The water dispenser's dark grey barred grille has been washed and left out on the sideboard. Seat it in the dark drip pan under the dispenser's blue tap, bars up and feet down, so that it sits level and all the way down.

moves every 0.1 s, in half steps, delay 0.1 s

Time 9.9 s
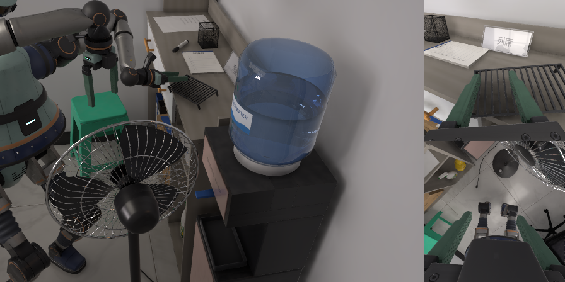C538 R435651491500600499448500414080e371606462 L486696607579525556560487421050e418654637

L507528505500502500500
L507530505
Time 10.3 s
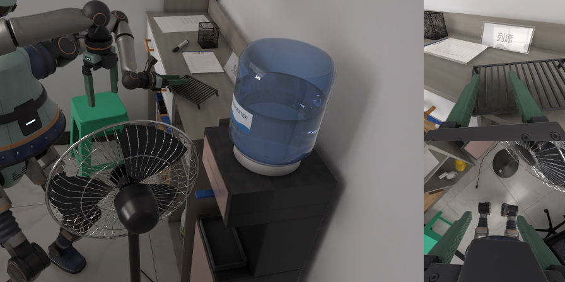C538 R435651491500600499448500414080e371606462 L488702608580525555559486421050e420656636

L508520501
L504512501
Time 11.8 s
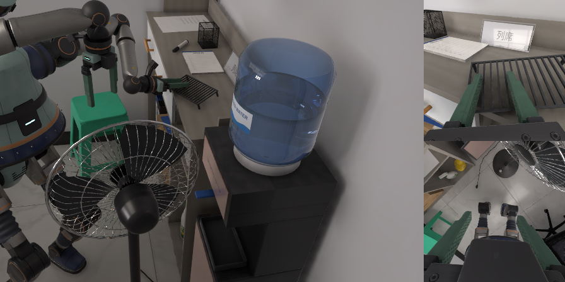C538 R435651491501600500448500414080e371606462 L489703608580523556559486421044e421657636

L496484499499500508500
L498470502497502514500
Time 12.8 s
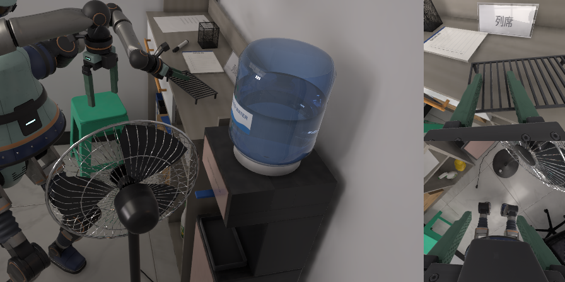C538 R435651491500600499448500414080e371606462 L488696608569551551559500420043e414649639

L502482490500504500500
L504464476500510502500
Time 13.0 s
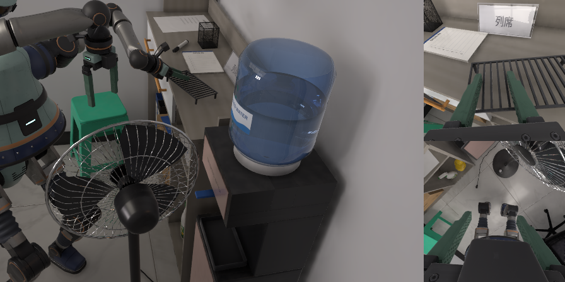C538 R435651491500600499448500414080e371606462 L489693607570552549558500418043e414649639

L509460451500520502500
L514466423498532502500
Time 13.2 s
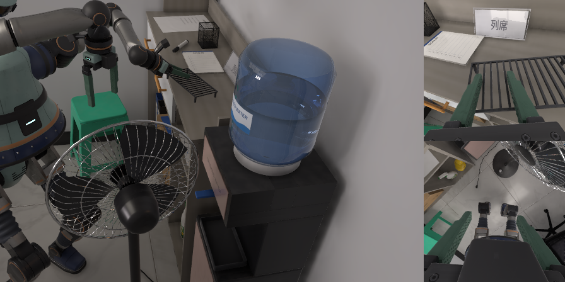C538 R435651491500600499448500414080e371606462 L489690602572552545553501415043e414650639

L516476399498542502500
L515486387499548504500
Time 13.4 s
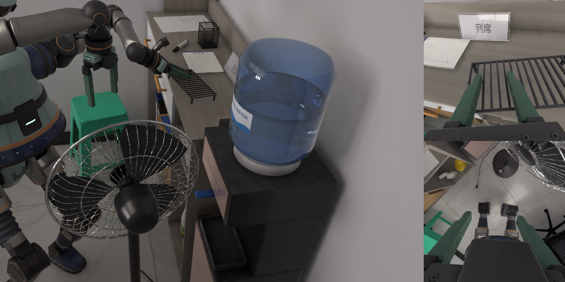C538 R435651491500600499448500414080e371606462 L491687592578553533539500408043e417652638

L512494380499550504500
L509500376498550502500
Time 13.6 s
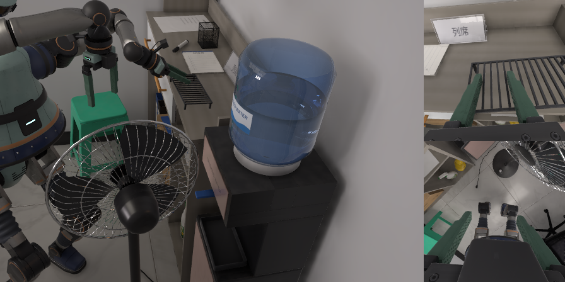C538 R435651491500600499448500414080e371606462 L492686579582555518521501402043e421655636

L502504378498546502500
L496504379500546502500
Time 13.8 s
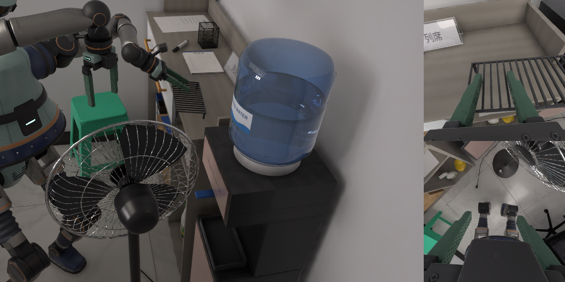C538 R435651491500600499448500414080e371606462 L492686565583555503503500400043e425660633

L487506382500544502500e541532467
L479508380500542502500
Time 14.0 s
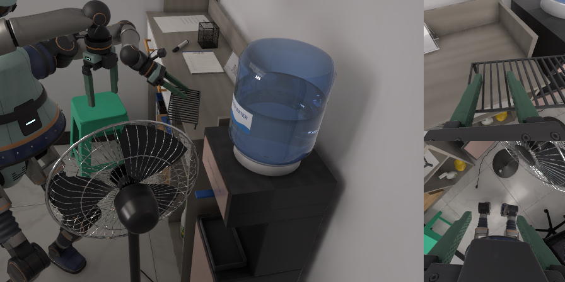C538 R435651491500600499448500414080e371605462 L490687549582556486483500402043e430664629

L472510385500540500500
L468514388500540500500
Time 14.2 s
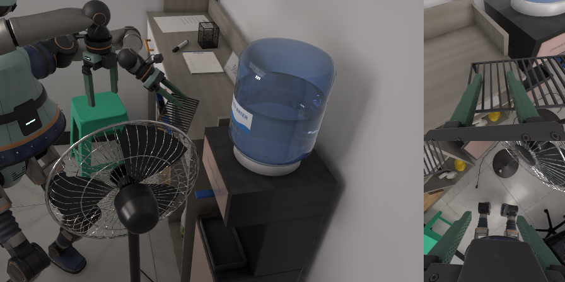C538 R435651491500600499448500414080e371605462 L488688539580556477471501404043e435668623

L462516395500536500500
L460516405498532500500
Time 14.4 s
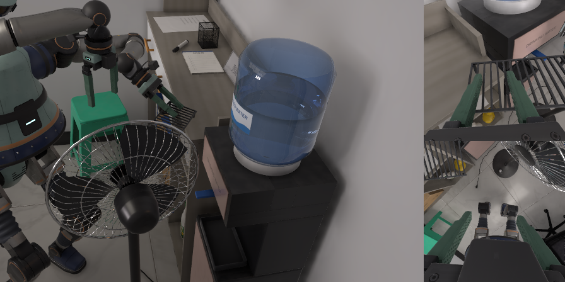C538 R435651491500600499448500414080e371605462 L482690525575556464456501410043e439672618

L460516418498530500500
L462516428498526498500
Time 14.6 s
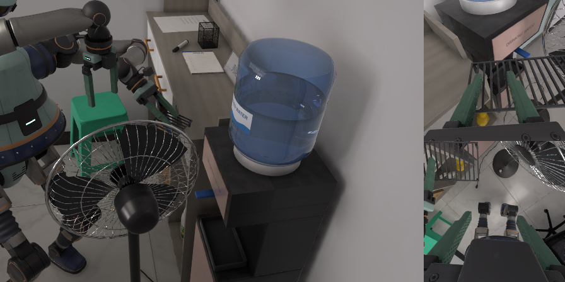C538 R435651491500600499448500414080e371605462 L479691518571555457448500414043e441675613

L470514442498520498500
L476512455498516500500
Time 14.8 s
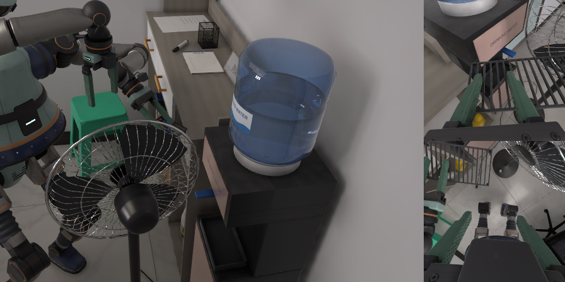C538 R435651491500600499448500414080e371605462 L475693512568554451442500419043e443677610

L484508475500510500500
L493504493500504500500
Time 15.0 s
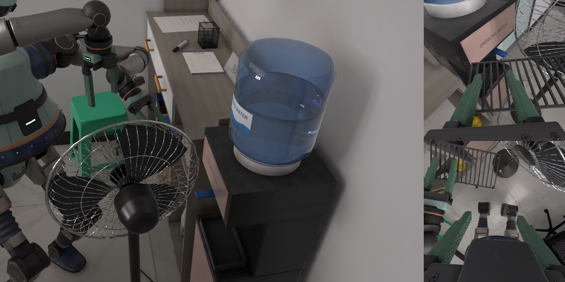C538 R435651491500600499448500414080e371605462 L473693508566554448438500421043e443678608

L500500500
hold
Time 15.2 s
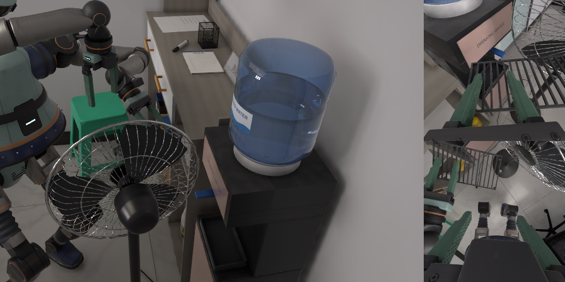C538 R435651491500600499448500414080e371605462 L473694508566554448438500422043e443678608

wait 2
R500502500 L500502500
R500510500e500510500 L500508500e502504502
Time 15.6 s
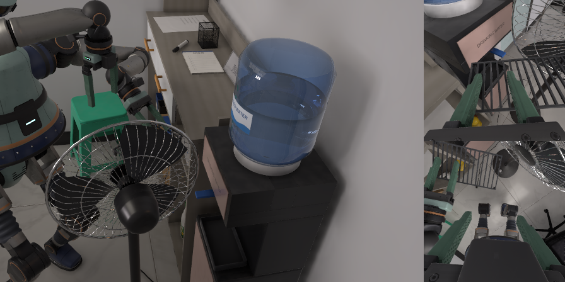C538 R435651491500600499448500414080e371605462 L473693508566554448438500422043e443678608

R500520500e500520500 L500518500e502516502
R500528500e500530502 L500528500e500528500
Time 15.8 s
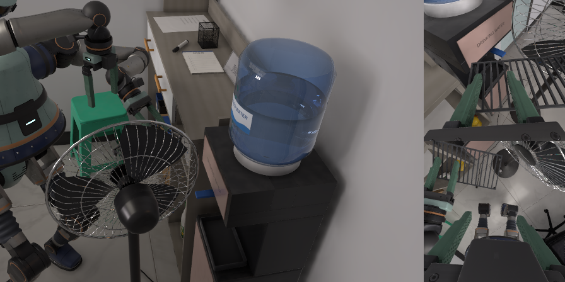C538 R435654491500600499448500414080e371608462 L473696508566554448438500422043e443680609

R500536500e500536500 L500536500e500536500
R500544500e500540498 L500544500e500542502
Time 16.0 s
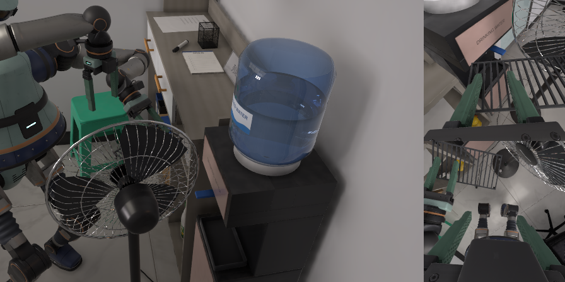C538 R435658491500600499448500414080e371612462 L473700508566554448438500422043e443684609

R500550500e501542496 L500550500e498544502
R500548500e501542496 L500550500e498544502
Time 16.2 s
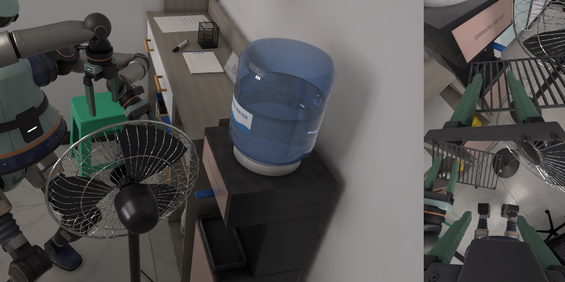C538 R435662491501600500448500414080e371616462 L473704508566554448438500422043e443689609

R500542500e500540498 L500542500e500540502
R500540500e500540500 L500540500e500540500
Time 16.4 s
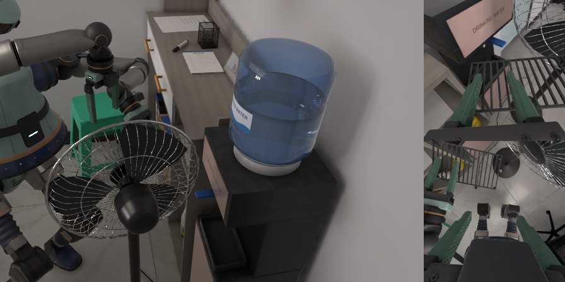C538 R435667491500600500448500414080e371621461 L473709508566554448438500422043e443693609

R500538500e500540502 L500538500e500540500
R500538500e500538502 L500538500e500538500
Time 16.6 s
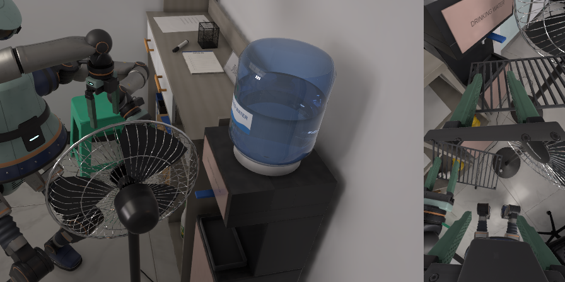C538 R435671491500600500448500414080e371625461 L473714508566554448438500422043e443698609

R498538500e500540500 L498538500e500538500
R500540500e500540500 L500540500e500540500
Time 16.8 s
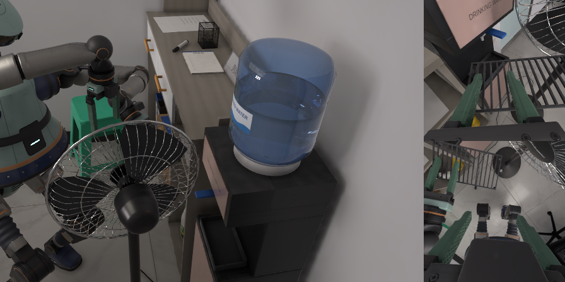C538 R435676491500600499448500414080e371629461 L473718508566554448438500422043e443702609

R500540500e500540500 L500540500e500540500
R500542500e500540500 L500540500e500540500
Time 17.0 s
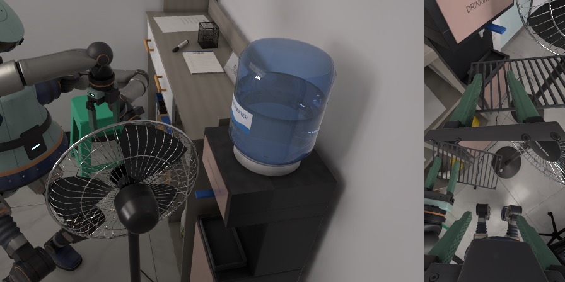C538 R435681491500600499448500414080e371634461 L473724508566554448438500422043e443707609

R500538500e500540500 L500538500e500540500
R500538500e500540500 L500540500e500540500
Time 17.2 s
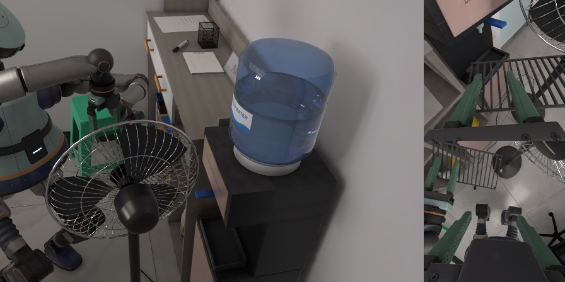C538 R435685491500600499448500414080e371638461 L473727508566554448438500422043e443711609

R500538500e500540502 L500538500e500540500
R500538500e500540502 L500536500e500538500
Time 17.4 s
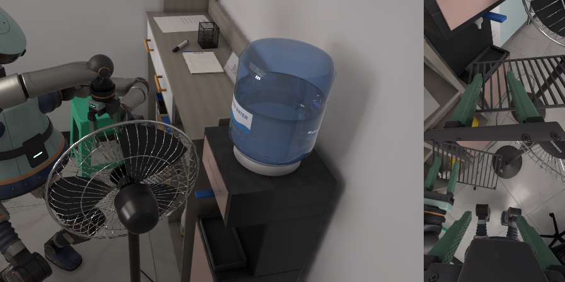C538 R435689491500600500448500414080e371643461 L473731508566554448438500422043e443715609

R500542500e500542500 L500542500e500540500
R500544500e500542498 L500544500e500542502
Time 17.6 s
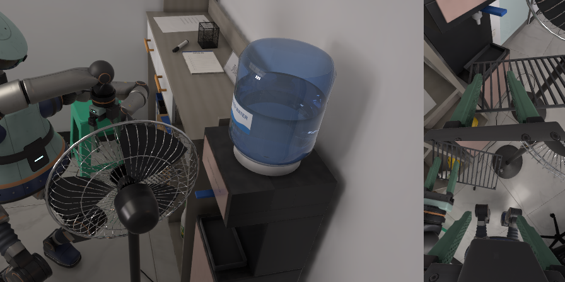C538 R435693491501600499448500414080e371647462 L473735508566554448438500422043e443720609

R500540500e500540498 L500540500e500540500
R500536500e500538500 L500536500e500538500
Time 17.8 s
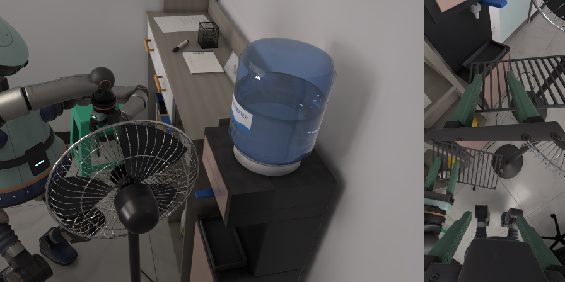C538 R435698491500600499448500414080e371652461 L473740508566554448438500422043e443724609

R500538500e500540500 L500538500e500540500
R500538500e500540502 L500538500e500540500
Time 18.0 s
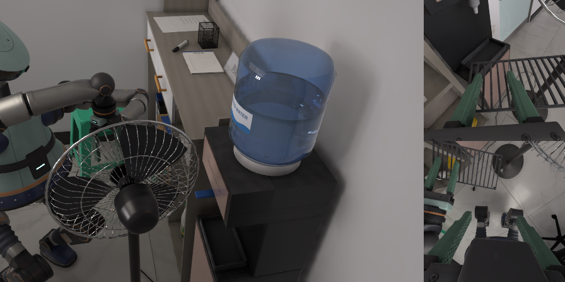C538 R435702491501600500448500414080e371656461 L473744508566554448438500422043e443729609

R500532500e499538504 L500532500e502538498
R500524500e499534506 L500524500e502532498
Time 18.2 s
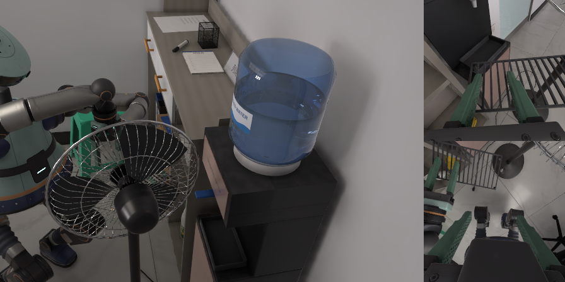C538 R435707491501600500448500414080e371660462 L474749508566554448438500421043e443733609

R500514500e499522504 L498514500e502520498
R500504500
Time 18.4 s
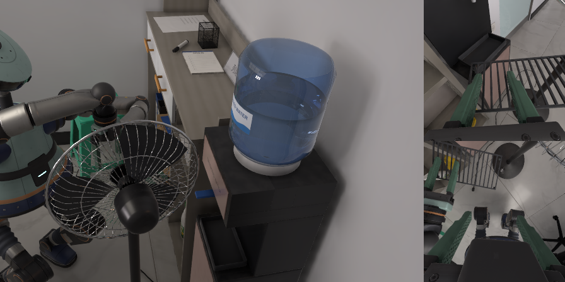C538 R435709491500600499448500414080e371663462 L473751508566554448438500422043e443735608

L500500500
hold
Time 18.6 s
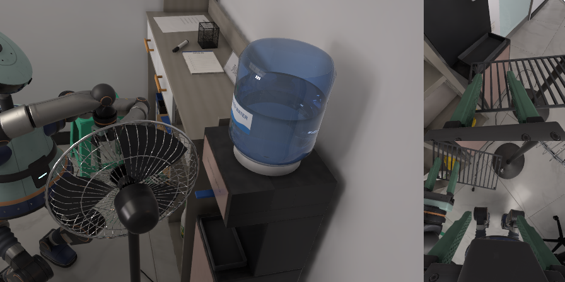C538 R435708491501600499448500414080e371663462 L473751508566554448438500422043e443735608

hold
R500502500
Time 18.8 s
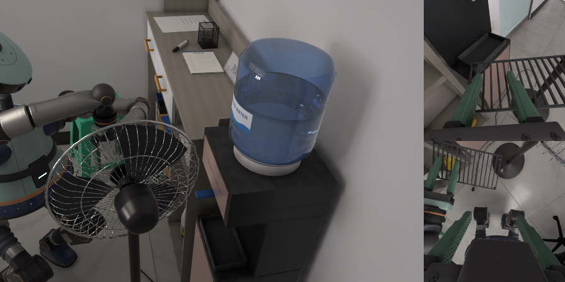C538 R435709491500600499448500414080e371663462 L473751508566554448438500422043e443735608

L507506495500498500500
L521520484500492500500
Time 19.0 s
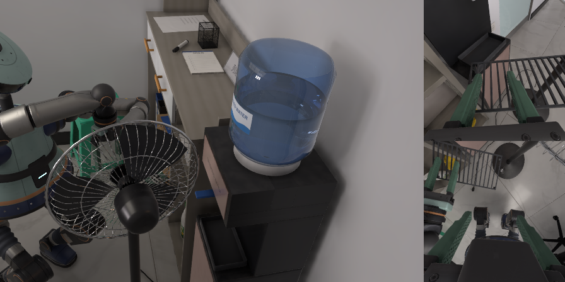C538 R435709491500600499448500414080e371663462 L474751508566554448438500421043e444736608

L540536471500482502500
L556550459500468500500
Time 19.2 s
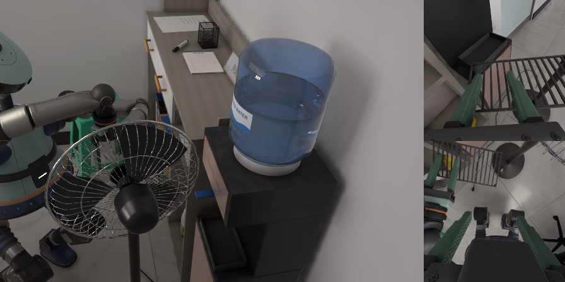C538 R435709491500600499448500414080e371663462 L477754506568555451442500419043e445739602

L563558455500456498500
L563558455498448498500
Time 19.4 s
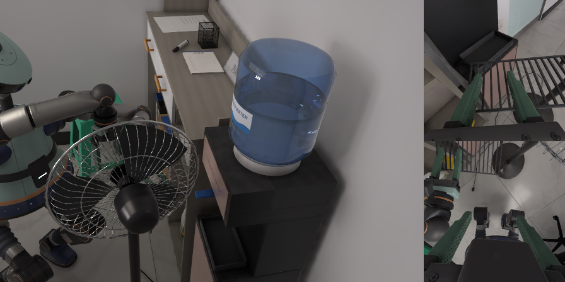C538 R435709491500600499448500414080e371663462 L485761500576555465458500409043e447744590

L556548461497444495500
L549542468499442494500
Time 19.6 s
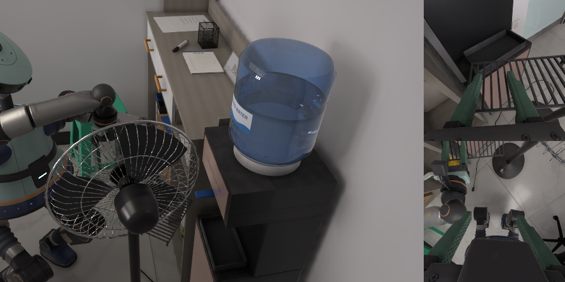C538 R435709491500600499448500414080e371663462 L491766496581554476472500404043e448749577

L542536473499444492500
L532528479499452492500
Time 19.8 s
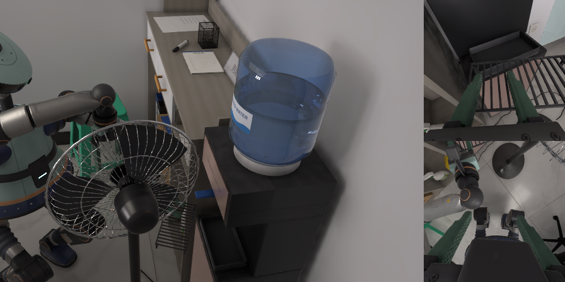C538 R435709491500600499448500414080e371663462 L497771492586551499498500400043e446750564

L525520484499460494500
L518514489501470496500
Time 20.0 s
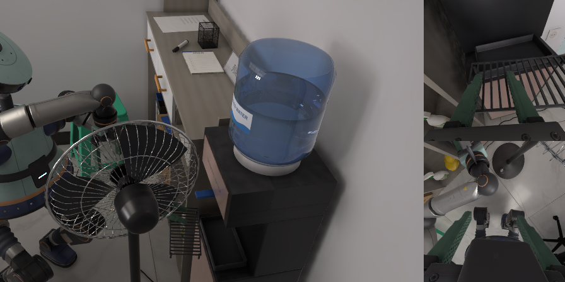C538 R435709491500600499448500414080e371663462 L499773491587549510511500401043e444750554

L511510494500480498500
L507504497500490498500
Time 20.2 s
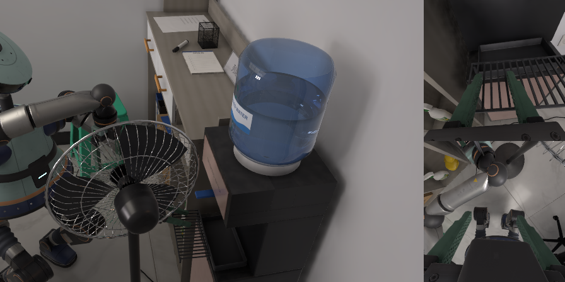C538 R435709491500600499448500414080e371663462 L501774490586548519521500402043e442750549

hold
hold
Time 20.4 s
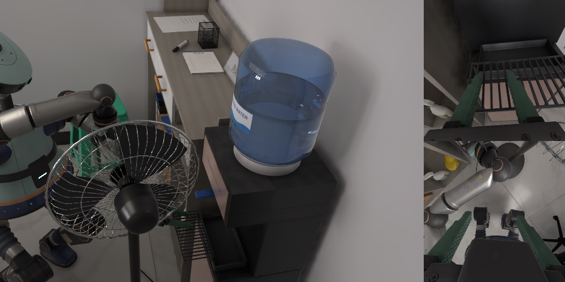C538 R435709491500600499448500414080e371663462 L502775489585547521524500403043e442750548

hold
L520500504
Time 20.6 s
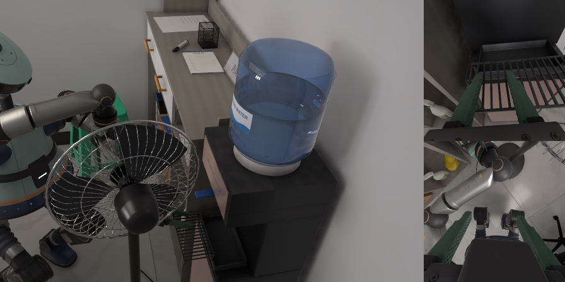C538 R435709491500600499448500414080e371663462 L502775489586547521523500403043e442750548

L543500510
L563500513498502500500
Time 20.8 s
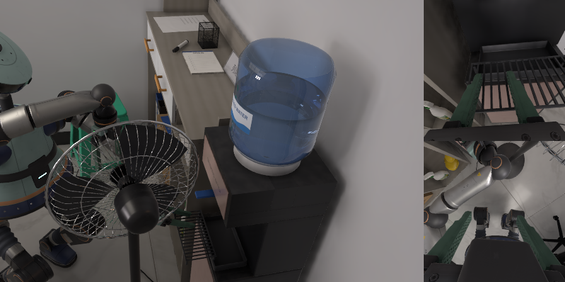C538 R435709491500600499448500414080e371663462 L506775490585547521524500403043e443749548

L573500513498502498500
L571498511
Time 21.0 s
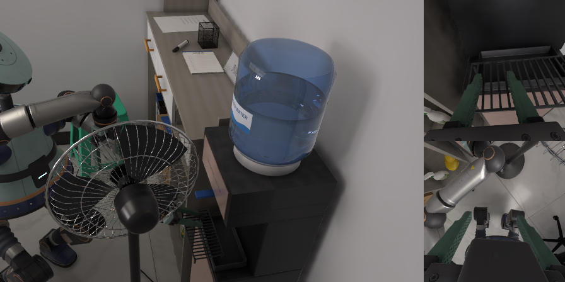C538 R435709491500600499448500414080e371663462 L514775492586547520523500403043e443747548

L567496510501502496500
L556496506499504496500
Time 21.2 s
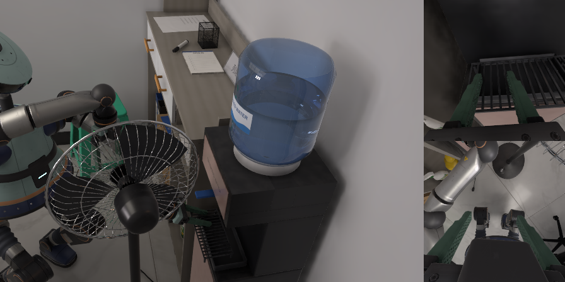C538 R435709491500600499448500414080e371663462 L522774493586546520523500403043e444745547

L548498505
L534502502500502498500
